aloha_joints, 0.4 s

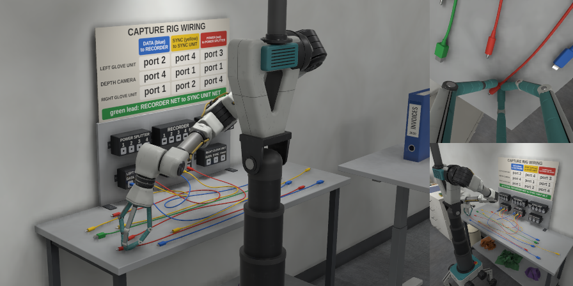R joints 53 -4 -112 97 37 -70 -65, 306 281 8, 13 24 -96, -99 0 -14, 4, tips 0 -14 197, 2 4 195, -6 3 196. Torso joints 486. Base. Camera -1193 1428 843, 68 -69 -26, -71 -70 1
[0.927, -0.072, -1.955, 1.702, 0.645, -1.226, -1.127, 0.02, 0.000, -0.014, 0.197, 0.002, 0.004, 0.195, -0.006, 0.003, 0.196, 0.486, 0.000, 0.000, 0.000]

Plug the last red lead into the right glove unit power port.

[0.949, -0.065, -1.937, 1.750, 0.666, -1.265, -1.118, 0.11, 0.000, 0.006, 0.191, -0.014, -0.008, 0.188, 0.017, -0.010, 0.186, 0.486, 0.000, 0.000, 0.000]
